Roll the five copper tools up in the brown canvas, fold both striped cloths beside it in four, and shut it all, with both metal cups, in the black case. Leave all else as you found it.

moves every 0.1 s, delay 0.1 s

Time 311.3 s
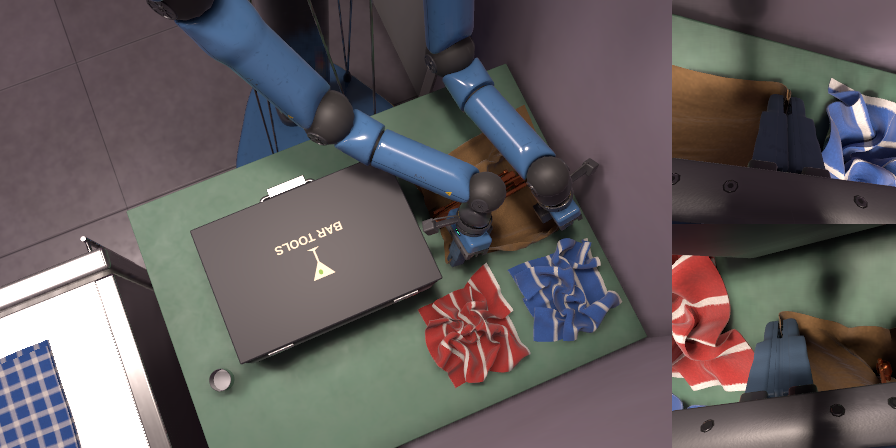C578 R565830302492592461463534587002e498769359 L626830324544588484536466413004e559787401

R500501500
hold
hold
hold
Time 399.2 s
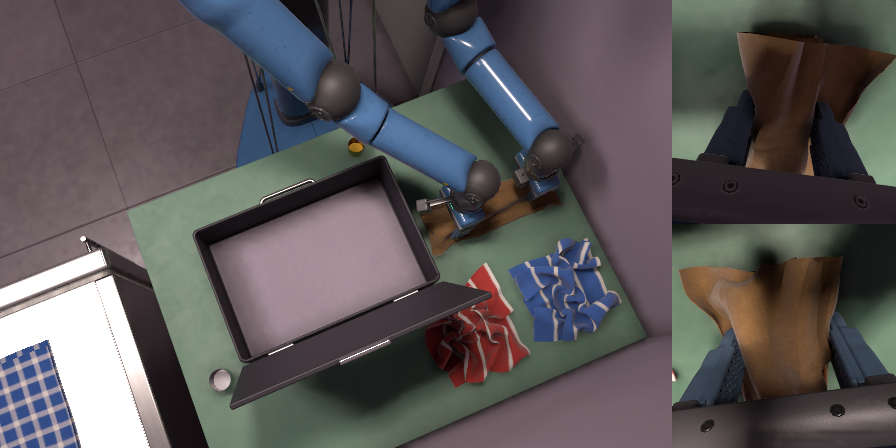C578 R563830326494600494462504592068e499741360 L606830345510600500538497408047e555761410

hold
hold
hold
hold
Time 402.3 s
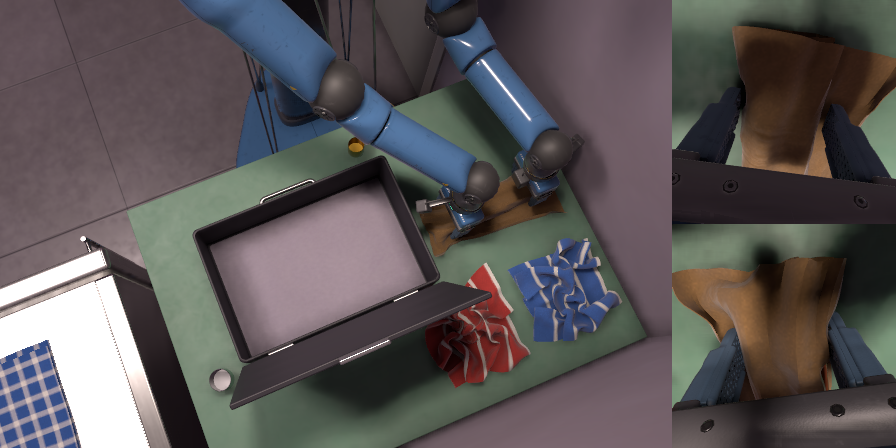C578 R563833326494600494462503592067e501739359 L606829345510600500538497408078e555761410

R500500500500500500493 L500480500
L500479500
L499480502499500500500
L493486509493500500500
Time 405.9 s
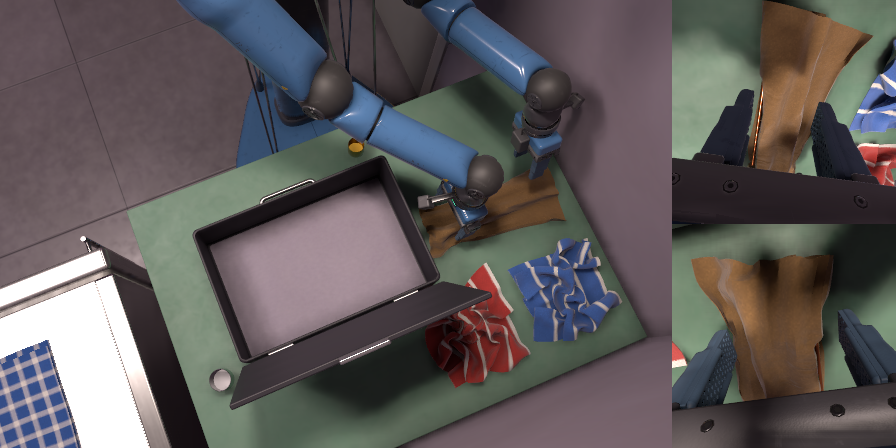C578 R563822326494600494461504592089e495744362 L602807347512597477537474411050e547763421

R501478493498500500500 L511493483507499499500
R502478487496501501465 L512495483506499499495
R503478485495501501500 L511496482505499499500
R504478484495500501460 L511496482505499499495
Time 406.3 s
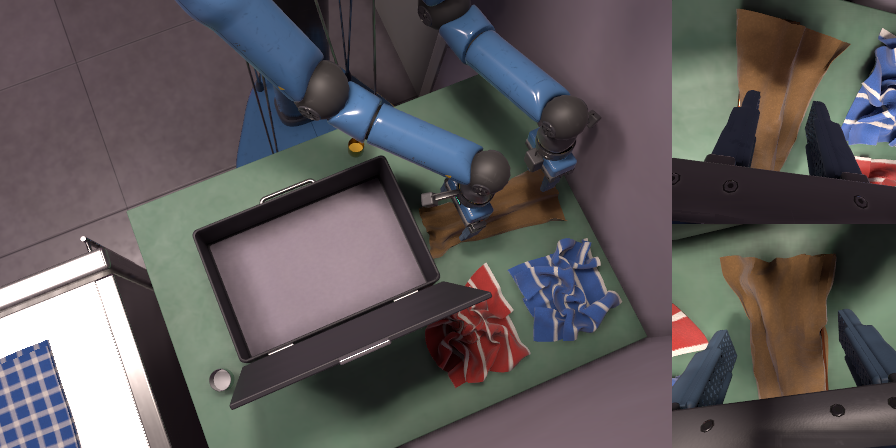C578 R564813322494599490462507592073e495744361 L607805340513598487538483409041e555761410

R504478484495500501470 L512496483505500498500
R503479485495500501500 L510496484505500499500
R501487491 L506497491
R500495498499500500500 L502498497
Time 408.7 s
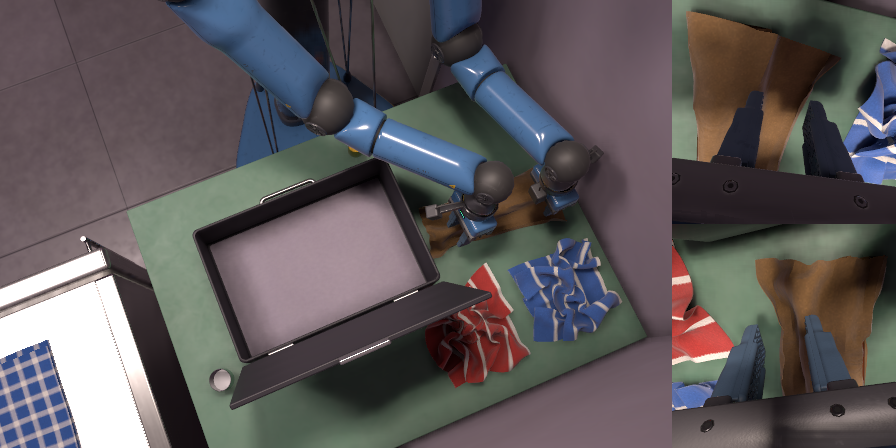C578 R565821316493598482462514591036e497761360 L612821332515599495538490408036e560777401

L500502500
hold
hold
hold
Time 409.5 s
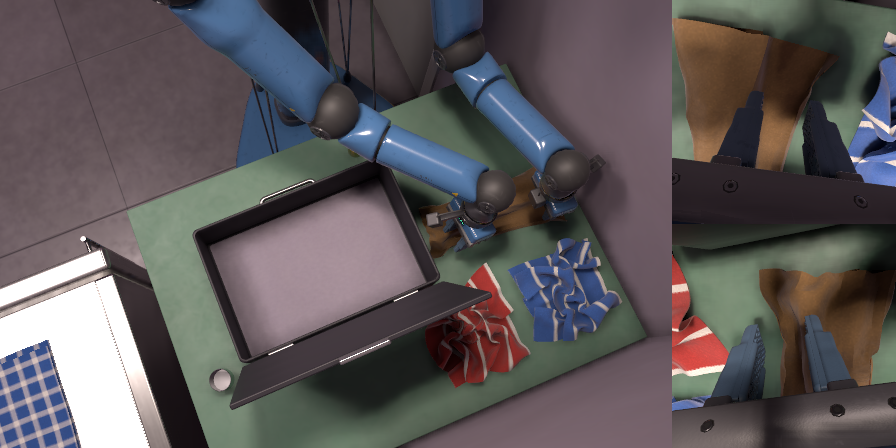C578 R563823311484598486456506590036e503754354 L613824330514599501528497404036e563775395

R493507490503497507500 L503508494505508500500
R495509498 L501510500501503500500
R496511502 L499511503
R497512501 L499511502
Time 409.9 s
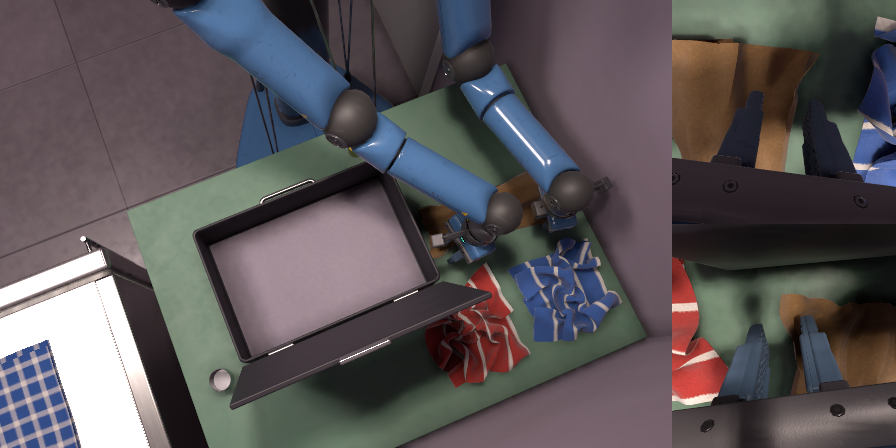C578 R560827308476596489453499588029e506749351 L615828327513599506518503402036e565774392

R499512500 L499513501
R499512500 L499513501
R499507500 L500507500
hold
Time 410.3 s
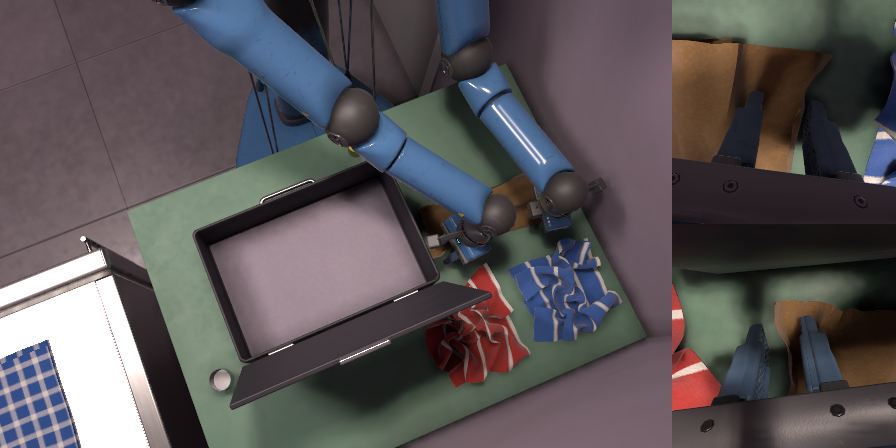C578 R559832308476596489453499588029e508747350 L614833328513599505518503402035e564774393

hold
L500501500500500500497
R500502500500500500497 L500501501500500500495
R499502501
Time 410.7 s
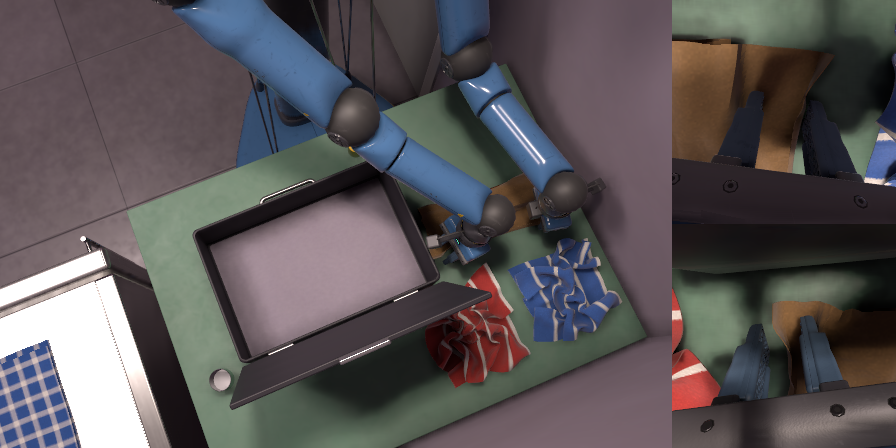C578 R559832308477597489453499588029e508746350 L614833328513599505518502402036e564774393

R499502502500500500494 L500501502501500500492
R499502502 L500501502
R499502501499500500497 L500501502500500500496
R499502502 L500501503
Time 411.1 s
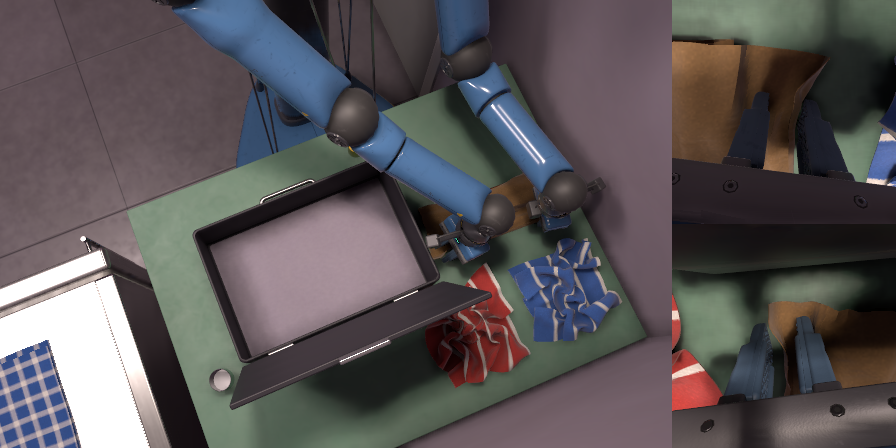C578 R559832308477597489453499588020e507748351 L614833329514599506518503402023e564774393

R498502502500500500497 L500501503500500500496
L500501503
R498502501500500500497 L500501502500500500497
R499502502 L500501502
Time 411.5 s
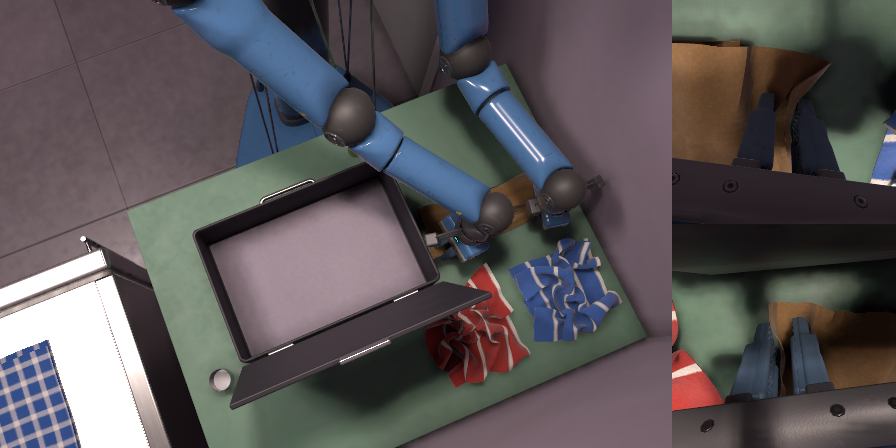C578 R559832309477597489453499588014e506750352 L614833330513599506518503402016e564775394

R499502502500500500497 L500501502500500500497
L499501502
R498502501500500500495 L499501502500500500494
R497502503500500500495 L500501503500500500494
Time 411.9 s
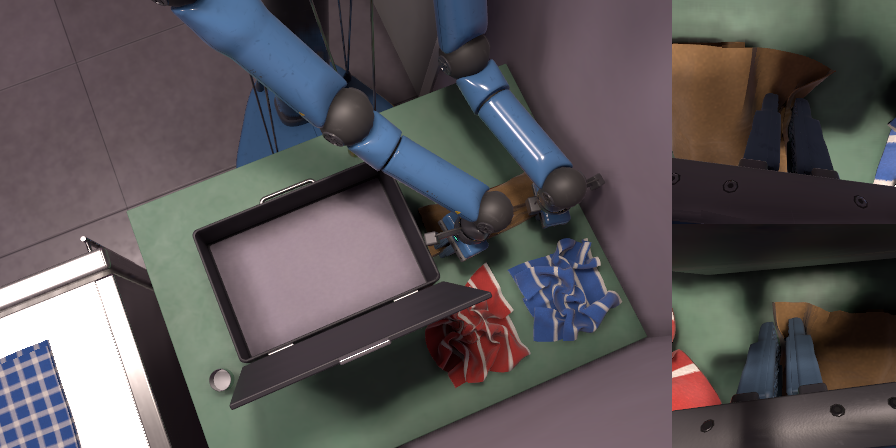C578 R559832309477597489453499588005e505751352 L614833331513599505518503402007e563775395

R497502504500500500495 L500501504500500500495
R497502504 L499501504
R498502502
hold
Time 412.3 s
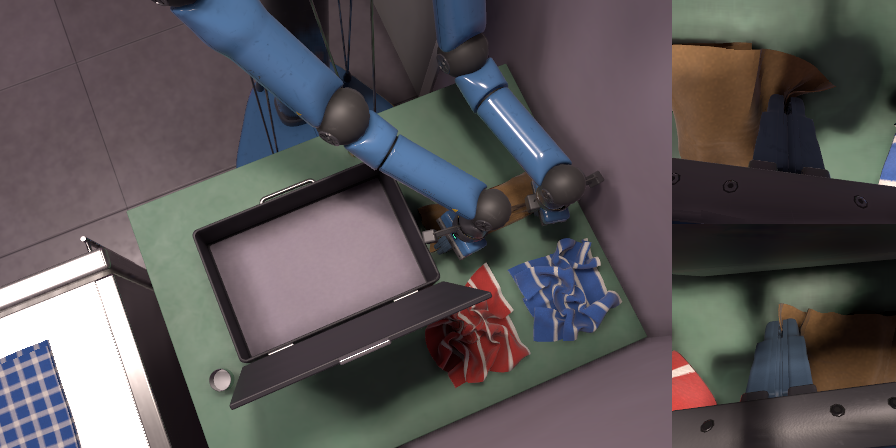C578 R558832311477597488453500588002e503753353 L613833332513599505518503402004e563776396

R499502500500500501500
hold
hold
hold
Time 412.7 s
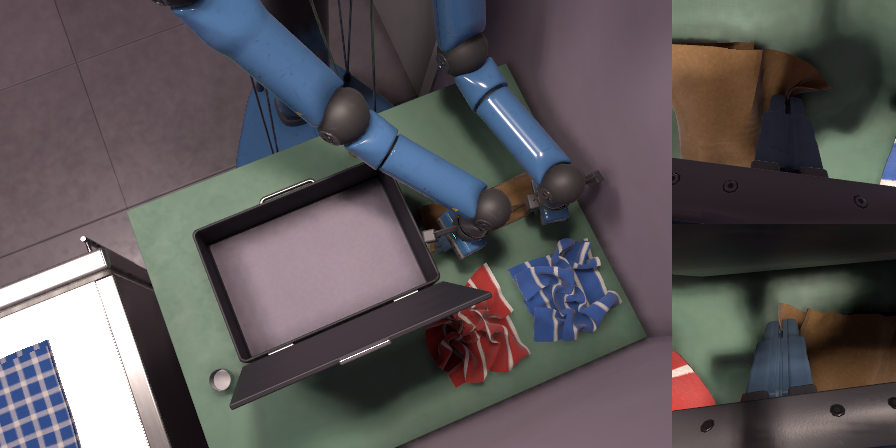C578 R558832311477597488453499588002e504752353 L613833332513599505518503402002e563776396

hold
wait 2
R500495501498503498500 L501493501498498499500
R500487501497506497500 L501485502496496499500
R500481501497506496500 L501481502495495499500
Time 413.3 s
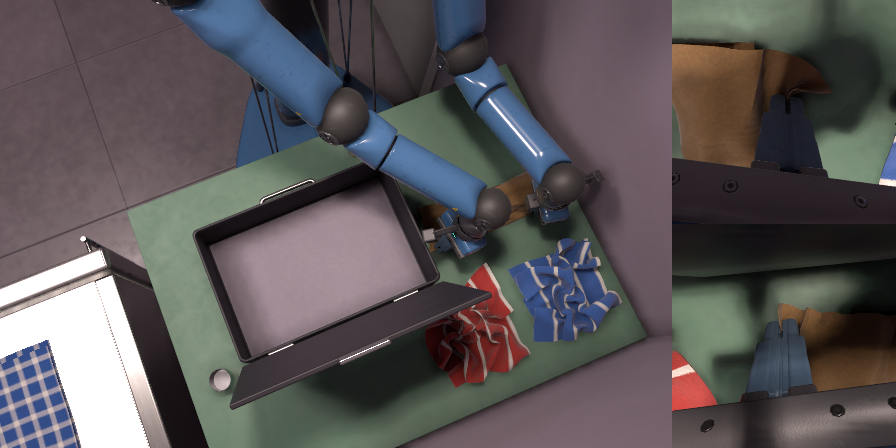C578 R558831311478597487456502590002e501756355 L614831332514599503520501402002e562776398

R500481501496506496500 L500480503495495498500
R498484505495504497500 L498482506495496498500
R497484510495501498500 L496484510495496499500
R496485512495500498500 L495485511495496499500
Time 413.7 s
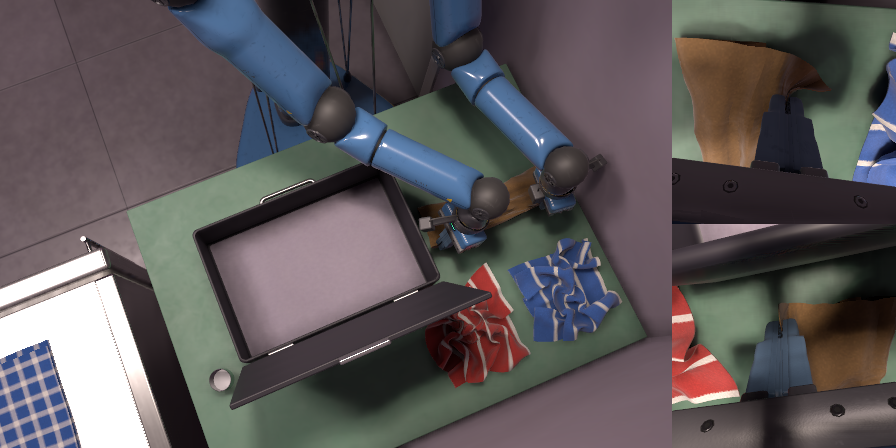C578 R558823312483597482462510592002e496762359 L613823334516599497527492404002e559778403

R496485512494500498500 L495485512495496499500
R496485512494500498500 L495485512495496498500
R496486513495500498500 L495486512496497498500
R495490516497500499500 L494490515497497499500
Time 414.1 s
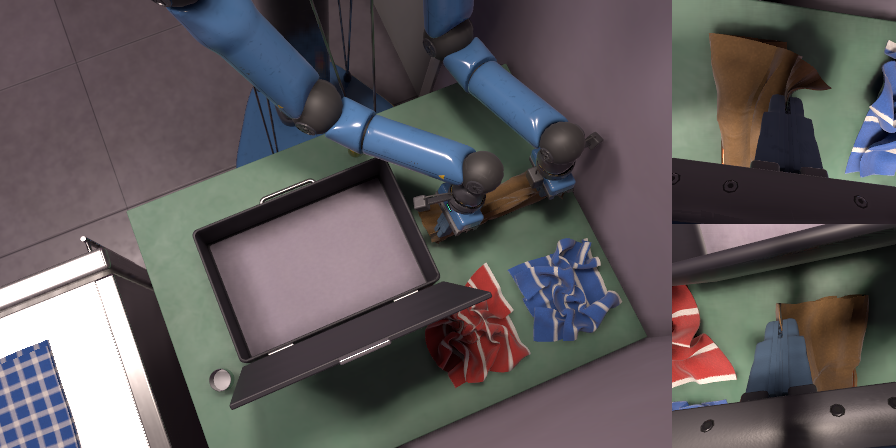C578 R556816318486596474462519591002e490767365 L611816340519598490532484407002e555780409

R493493519 L492493518498497500500
R492495521499500500500 L491494520499498500500
R492495521 L492495521499498499500
R492494521 L492495521498498499500
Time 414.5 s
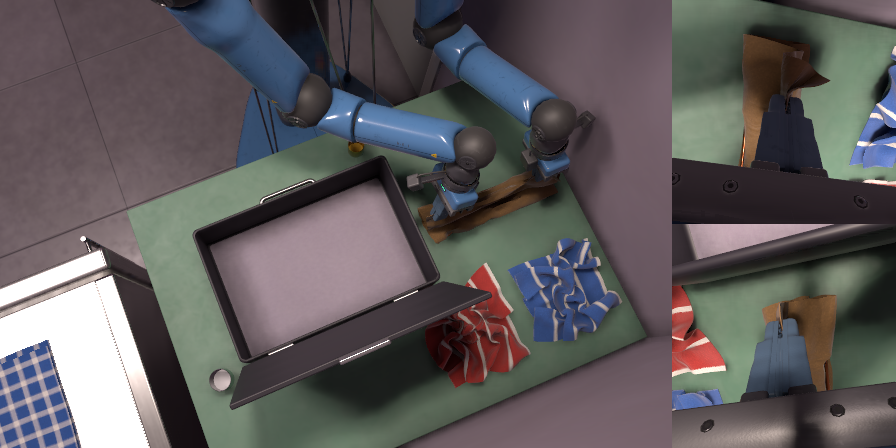C578 R553813326487595472462522590002e486771370 L607812348520597488535481408002e550781417

R492495521 L491495521499498500500
R492500520502501501500 L491500521501499501500
R491506520505501502500 L491506520503499501500
R492508521506500503500 L492508520505499501500
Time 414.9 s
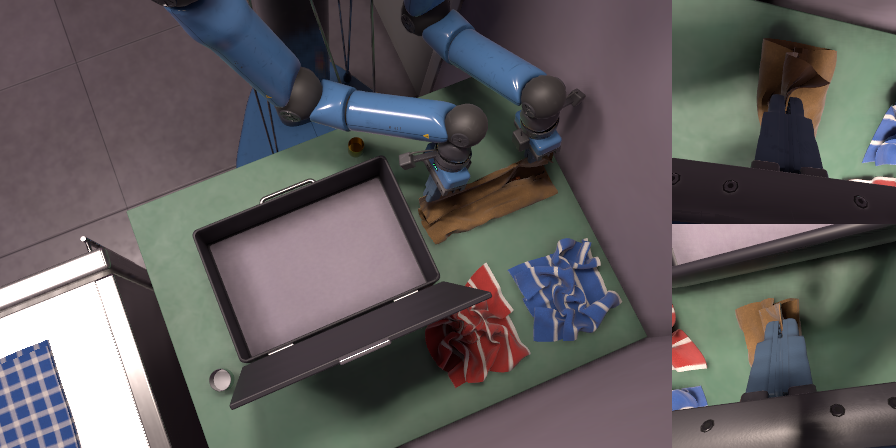C578 R549812335486595474463520591002e482773373 L604812357520597488537481409002e545782424

R492508521506500503500 L491508520505500502500
R491507520507500502500 L491507521504500502500
R492508520507500502500 L492507521504500502500
R492511519506500502500 L493510519504500502500
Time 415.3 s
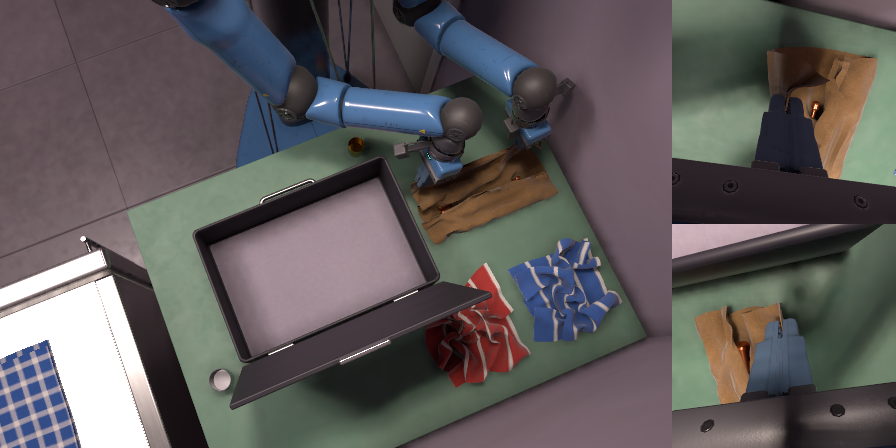C578 R546815345483597483462509592002e480774375 L600815366518598494538488408002e541782429

R493513517505500502500 L493513516503500501500
R494514515505500502500 L493515515503500501500
R494515515505500502500 L494515515503500501500
R493515515505500502500 L494515516503500501500
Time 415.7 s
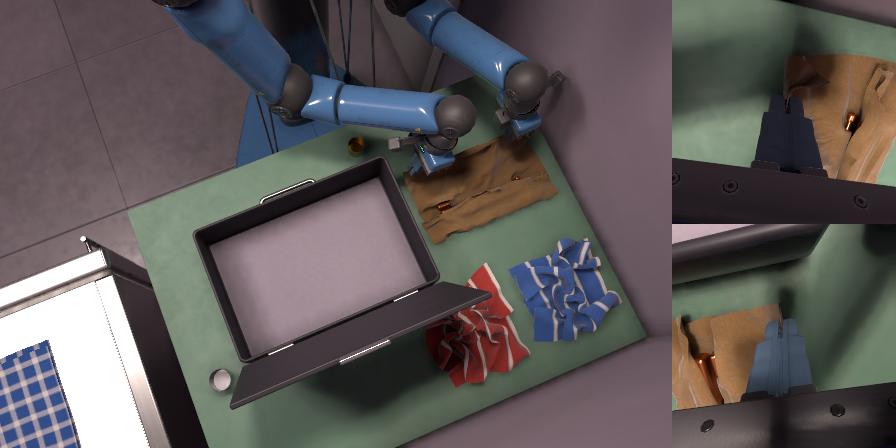C578 R543821352480597491462501592002e477775377 L597821374516599499538493408002e537781434

R493514515505500502500 L494513515503500501500
R496508509 L496508509
R499502503
hold
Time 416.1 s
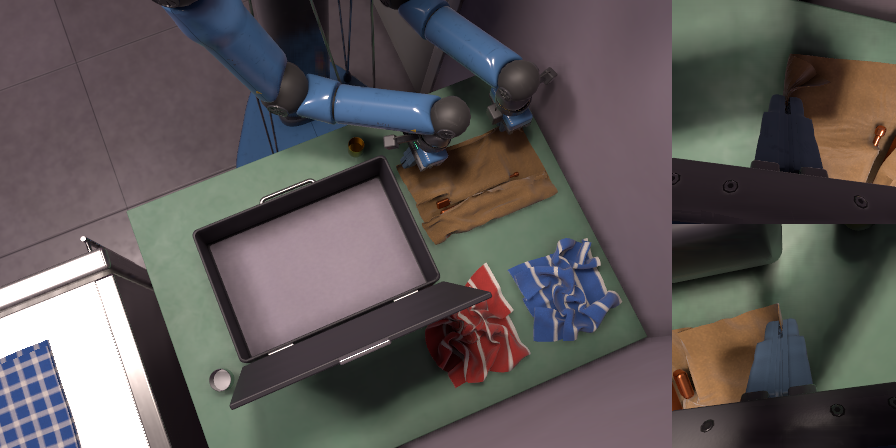C578 R540826357477597496462495592002e476776377 L595826379515599503538497408002e534780436

hold
hold
hold
hold
hold
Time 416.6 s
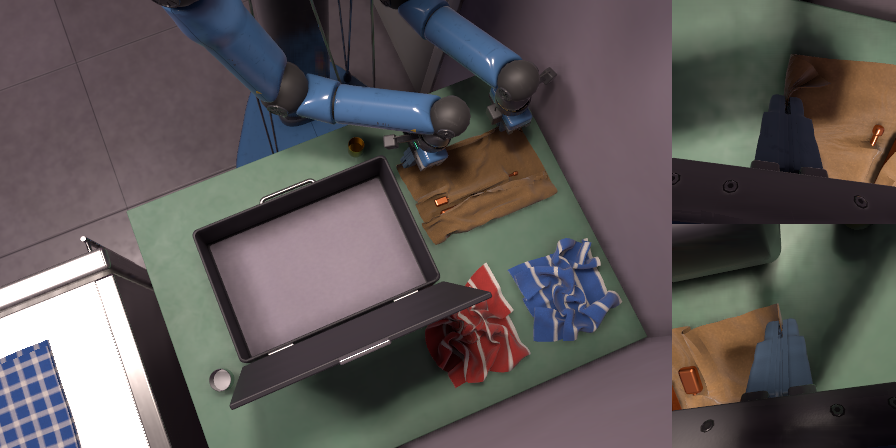C578 R540826357478597496462495592002e476776377 L595826379515599503538497408002e534780436

hold
hold
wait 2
R499503501502500498500 L498503503
R498506503503500495500 L497507506499500501500
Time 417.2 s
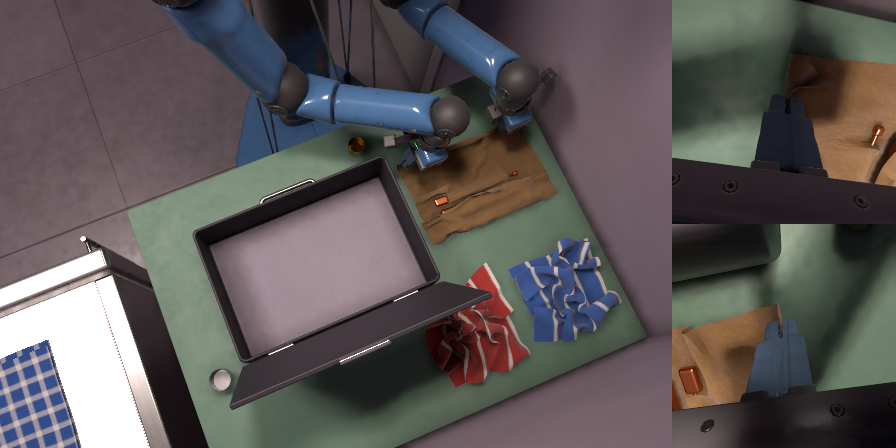C578 R540827357479598497462495592002e475776377 L595826379515599503538497408002e534780437

R497508504503501494500 L497508506
R497507504503501494500 L497507506
R498507504503500494500 L497507506500500501500
R498507503503500494500 L498507506
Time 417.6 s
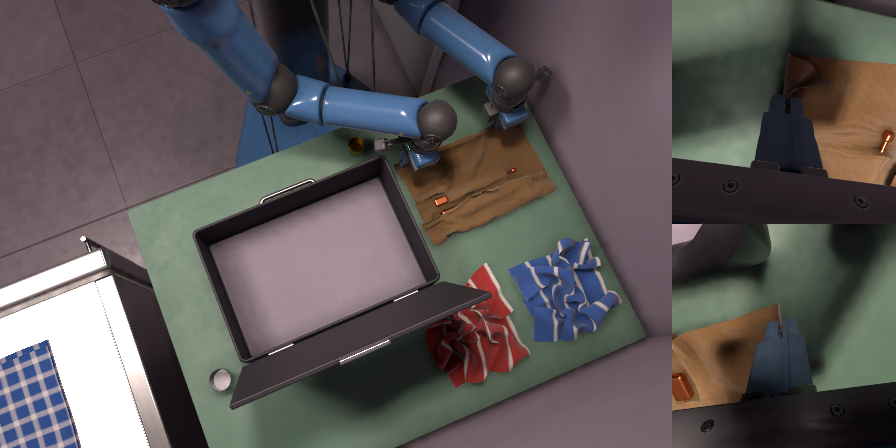C578 R539830359488599501462494592002e469778378 L593830382513599502538497408002e531780439

R498505504502500496500 L498505507
R498501505 L497502507
R497500506500500499500 L497500507
R497501506 L497500507
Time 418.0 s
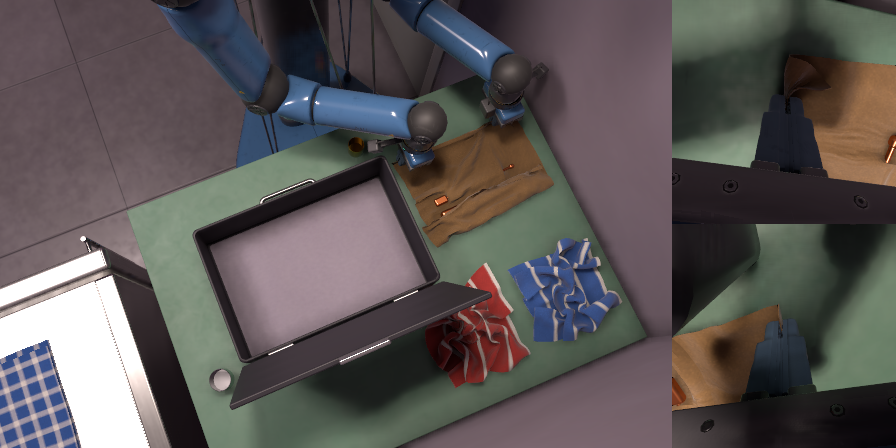C578 R538831361492600503462494592002e466779379 L592831385513599502538497408002e529779441

R498501505 L498501506
R498500504501500499500 L498501505
hold
R499500501
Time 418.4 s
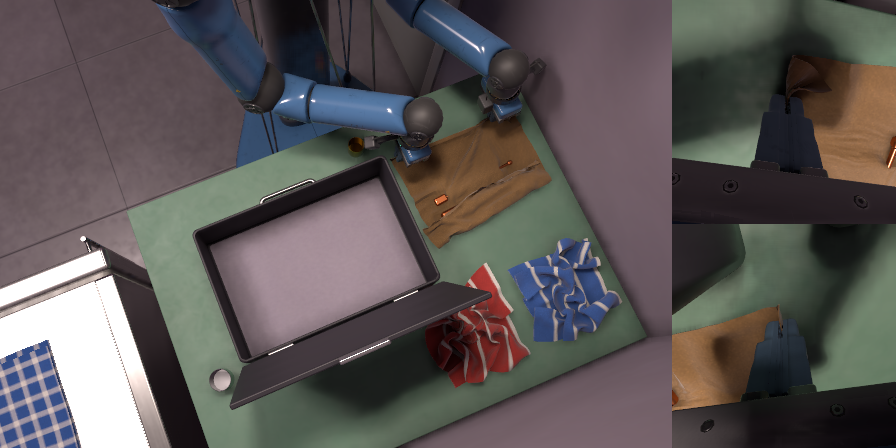C578 R538831363493600504461494592002e464780380 L591831387513599502538497408002e527778442

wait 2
R500500500500500500510 L500500500500500500510
R500499499500500500514 L501500499500500500514
L501499499
R500498499 L500498499
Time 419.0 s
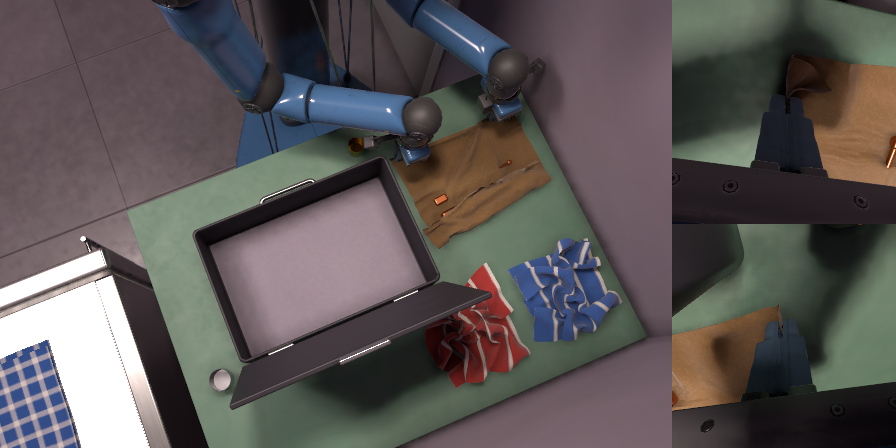C578 R537831363493600503461494592002e464780380 L592831386513599502538497408012e527778441

R501492499498501499500 L499492498
R502485498497501498500 L499485498501500501500
R502482497497500498500 L499482499502499501500
R504484496497499498500 L499483496502499502500
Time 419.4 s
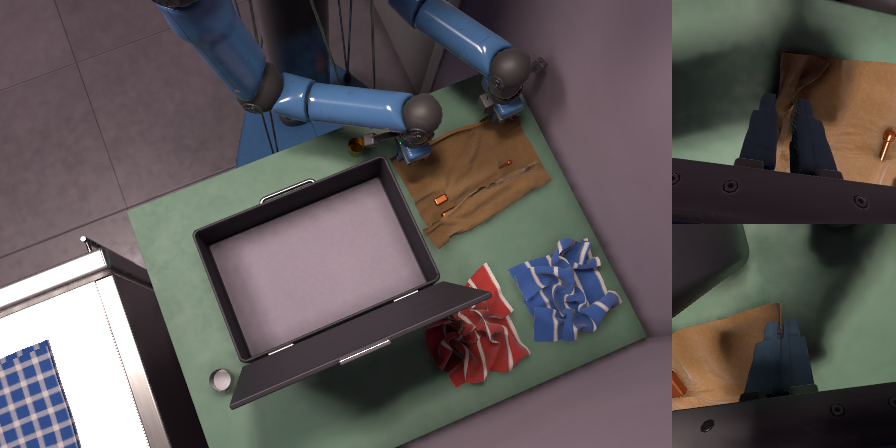C578 R538827362495600501462498593016e464780380 L591827386512599503538498408016e529779441

R515490489499498498500 L499489483500499503500
R527495481501498497500 L499496471499498505500
R532498477501497497500 L499499465498497506500
R532499477501496497500 L499499464497496506500
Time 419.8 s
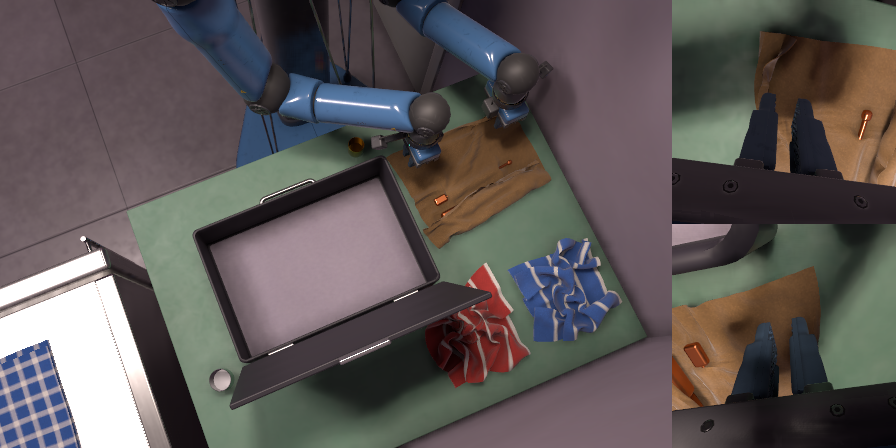C578 R546823356499600499460500592016e472777377 L591823377507600503541500409016e537781433

R532498478502497497500 L498498465497496506500
R531498479502497497500 L498498466497497506500
R531498478501497496500 L498498466497497506500
R529498480501497496500 L499498468497497505500
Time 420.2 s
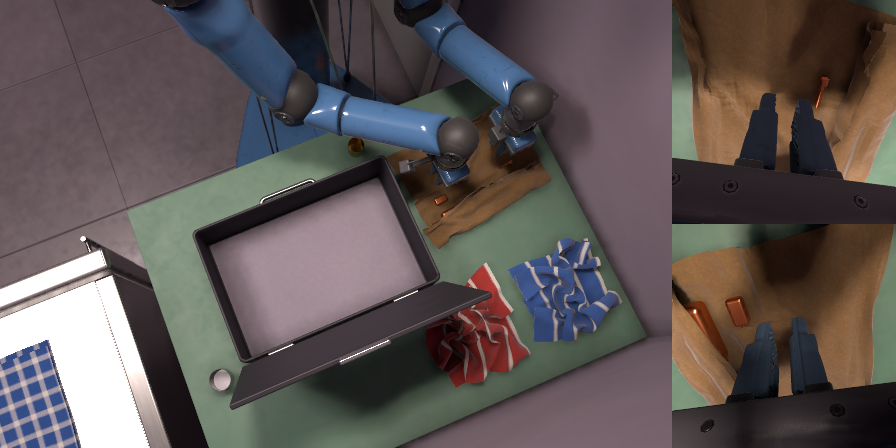C578 R560823346503600502455499589016e485771370 L590822361497600499546500411016e546782423

R517498488 L500498480498498503500
R505499496 L500499494
L499499500
R499499501
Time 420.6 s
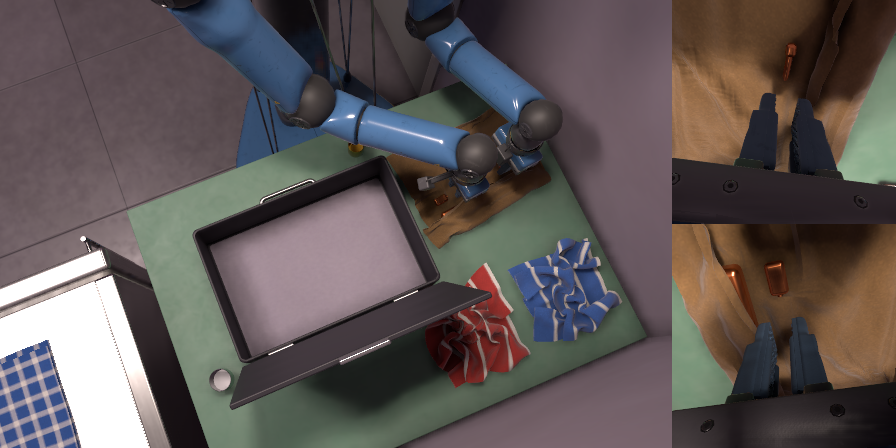C578 R567822341506600503453500588016e489769368 L590822354494600497548500412016e548782419

hold
hold
R500506500500499500500 L500506500500499500500
R499512500500498500500 L498512500
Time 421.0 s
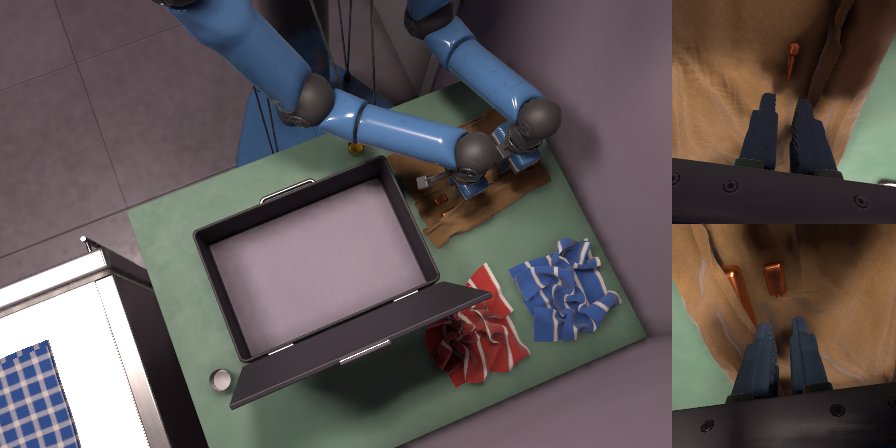C578 R567822341506600503453500588016e489769368 L590822354494600497548500412016e548782420

R499514500500498500500 L497514500500499500500
R499513500 L497513501500498500500
R500511500500499500500 L498511501
R500510500 L499510500
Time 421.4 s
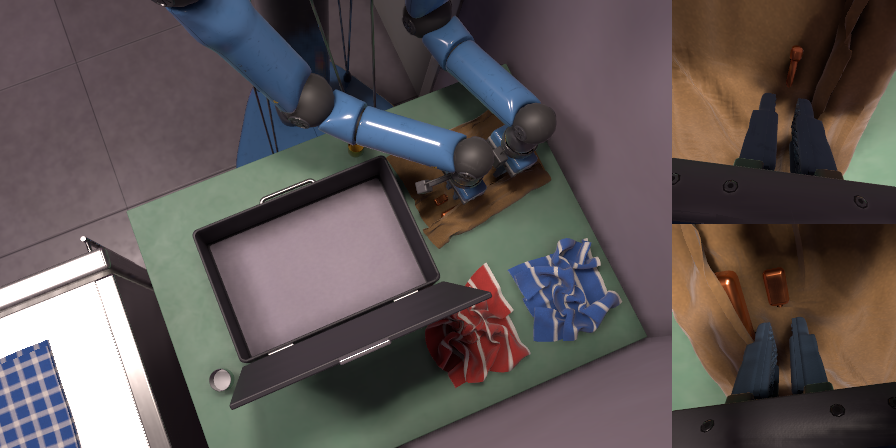C578 R566828341506600503451500587016e488769368 L589828354494600497550500414016e547782421

R500509499 L500509500
R500509500 L500509500
R500508500500500500497 L500509500
R499508500 L500509500500500500497
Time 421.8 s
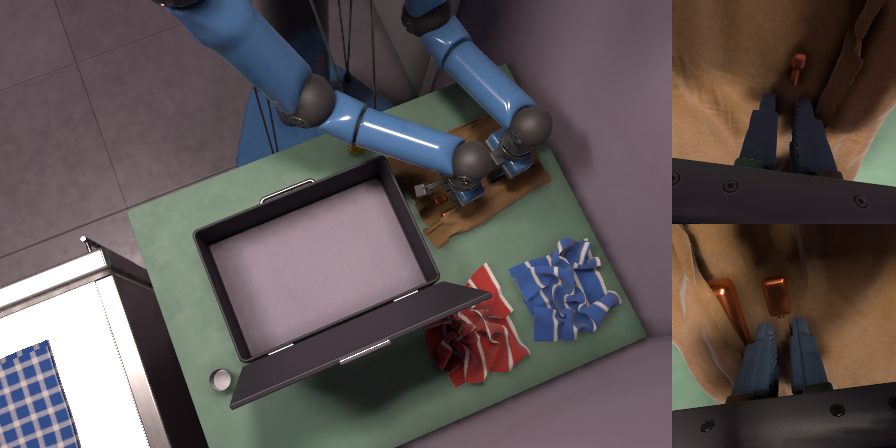C578 R567833341505600503450500587016e489768368 L589832354494600497550500414016e547782421

R499507500500500500492 L500506501500500500496
R499507500500500500492 L500506501500500500508
R500506500500500500505
R500506500500500500507
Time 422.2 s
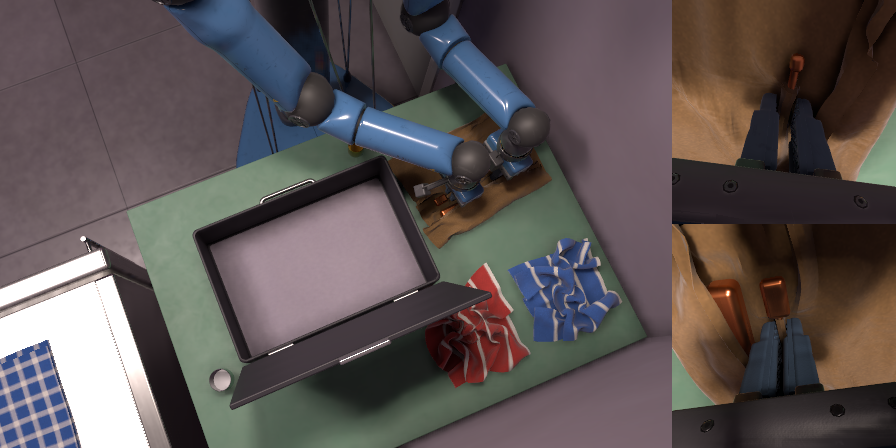C578 R566833341506600503450501587008e489768368 L588833354495600496550499414013e547782422

hold
hold
hold
hold
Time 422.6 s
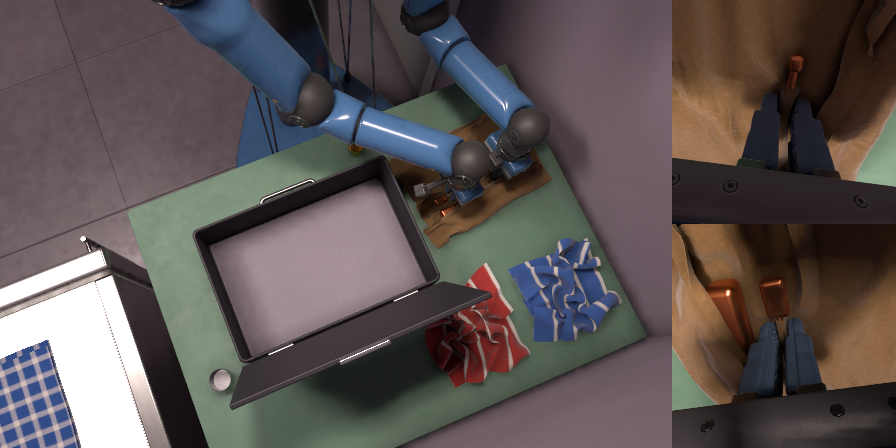C578 R567833341506600503450501587015e489769368 L589833354495600496550499414014e547782421

hold
hold
L500506500
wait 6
R499506501501500500506 L499506501500500501506
R498506502501500500512 L499506502500500501512
R497506503 L498506503
R497507504500500501517 L497506504500500501512
R497507504 L497506505
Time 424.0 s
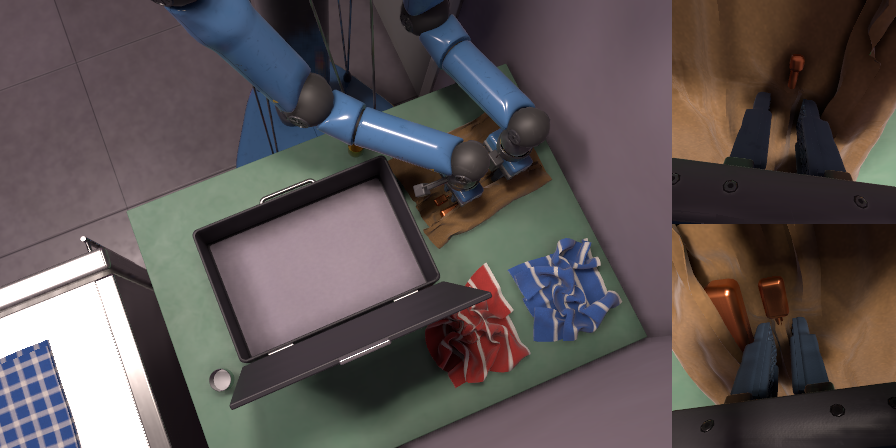C578 R566833342506600503450500587030e488769368 L588833355495600496550499414030e546782422

R497507504500500500507 L498506504500500501506
R497507504 L498506504
R497507504501500500507 L497506504501500501507
R497507505 L497506505
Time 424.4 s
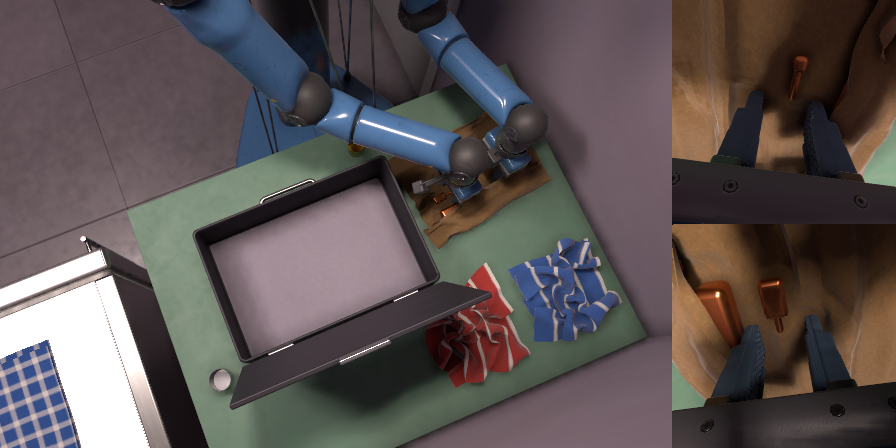C578 R566833343506600502450501587042e487770369 L588833356495600496550499414042e545782423

R497507504 L497506505
hold
hold
R498507502
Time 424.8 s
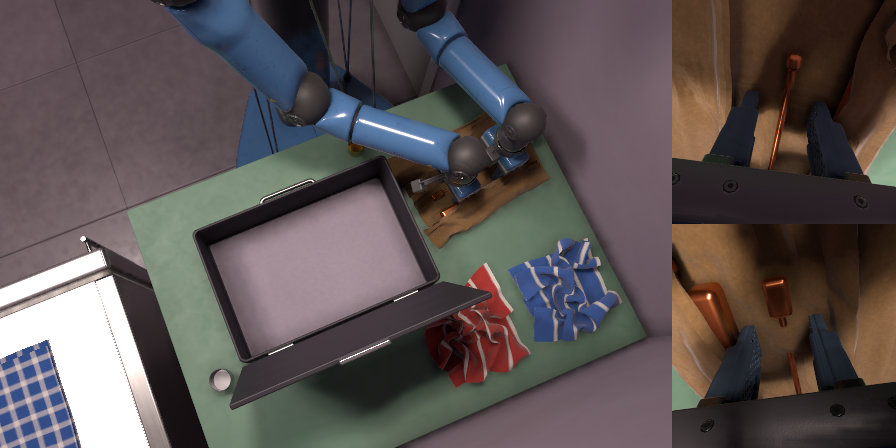C578 R565833344506600503450500587042e487770369 L587833357495600497550500414042e545782424

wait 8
L499506501499500501497
L499504502
L499502502500500501493
L500501501
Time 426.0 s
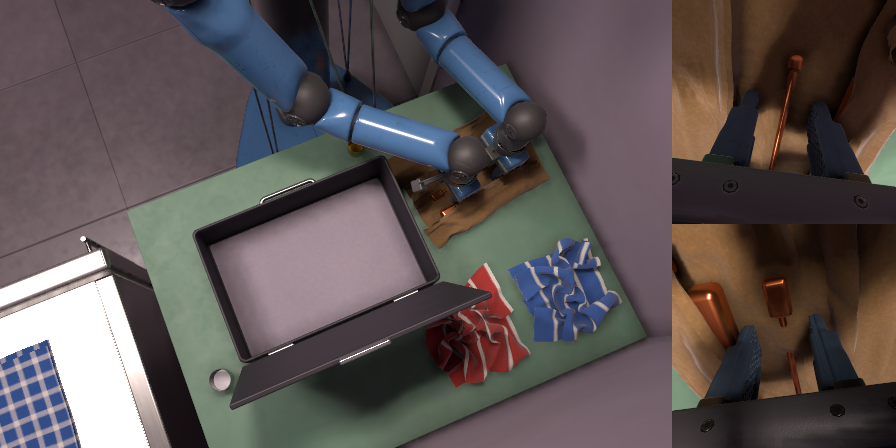C578 R565833344506600503450500587042e487770369 L587833357494600497550500413043e545782424

L501499501
L501499501499500500490
L501499499499500500490
hold
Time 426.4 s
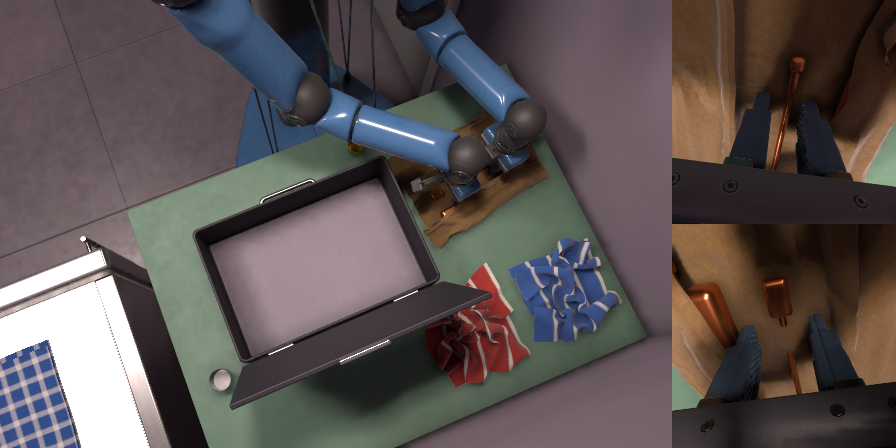C578 R565833344506600503450500587042e487770369 L587832358494600496550500413025e544782425

L500500500
L500500500500500500487
hold
hold
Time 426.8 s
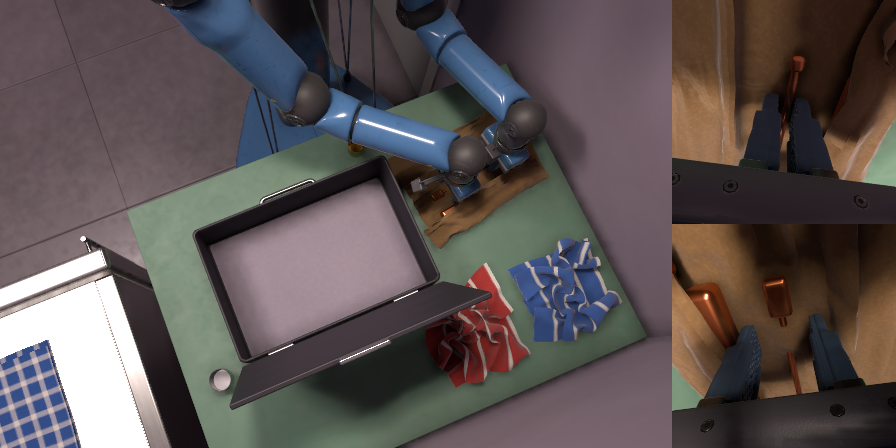C578 R565833344506600503450500587042e487770369 L587832358494600496550499413012e544782425

hold
L501501500500500500487
hold
hold
hold
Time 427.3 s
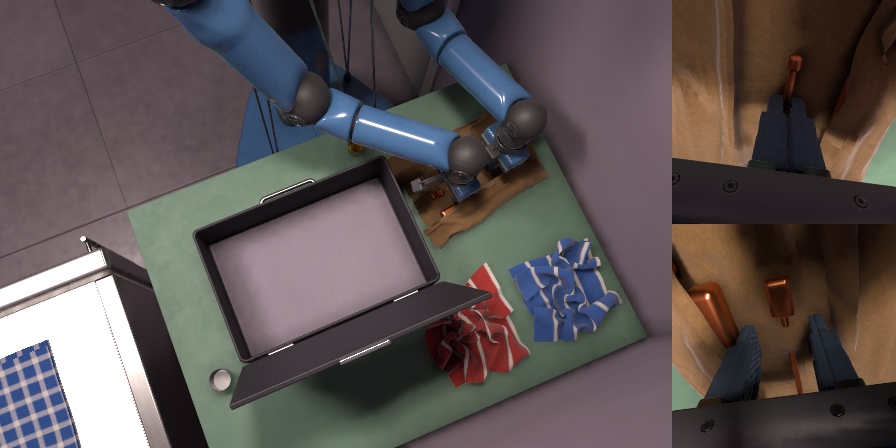C578 R565833344506600503450500587042e487770369 L587832358494600496550499413005e544782425

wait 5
L500500500
L500497500
L500494499
L500493499
L500492499500500501500
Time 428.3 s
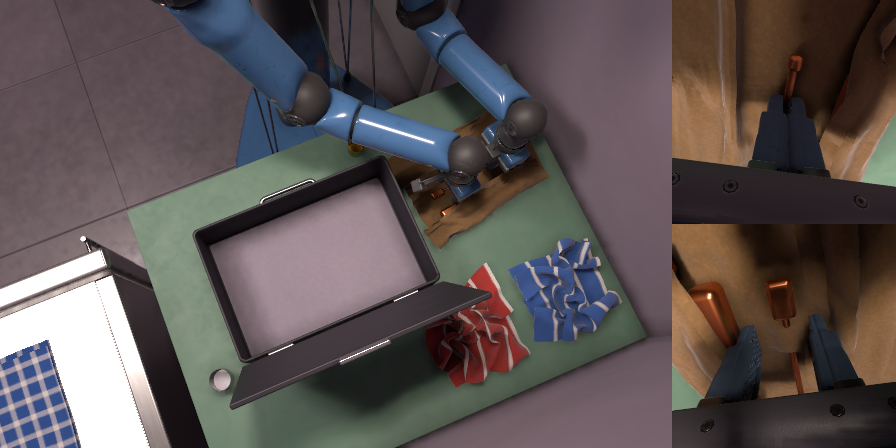C578 R565833344506600503450500587042e487770369 L587831358495600496550499413005e544782425

L499492499
L499492499
L500493500
L500493500
